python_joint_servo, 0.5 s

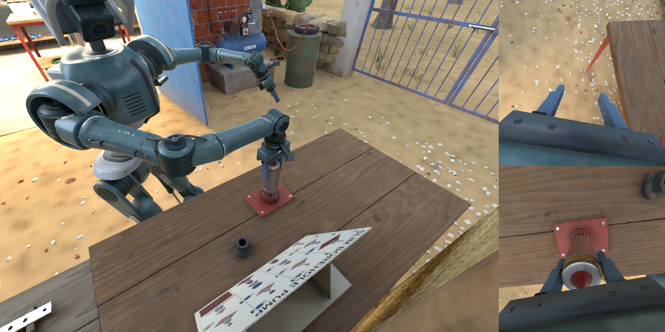R joints 82 10 -85 57 -99 89 86, 575 -56 153, 0 0 -100, -63 -77 0, 57. L joints 57 70 -57 100 -124 74 53, 533 441 195, 47 20 -86, 40 -91 1, 64. Torso joints 439. Base. Camera 603 -638 725, -14 71 -69, 98 18 -1
right.servo_j([1.424, 0.170, -1.478, 0.995, -1.729, 1.548, 1.505])
right.gripper.move(0.057)
left.servo_j([1.000, 1.220, -0.989, 1.740, -2.158, 1.298, 0.920])
left.gripper.move(0.064)
torso.move(0.439)
base.move(0.000, 0.000, 0.000)

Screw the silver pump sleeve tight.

right.servo_j([1.416, 0.167, -1.465, 1.000, -1.745, 1.564, 2.013])
right.gripper.move(0.047)
left.servo_j([1.000, 1.222, -0.989, 1.742, -2.157, 1.297, 0.920])
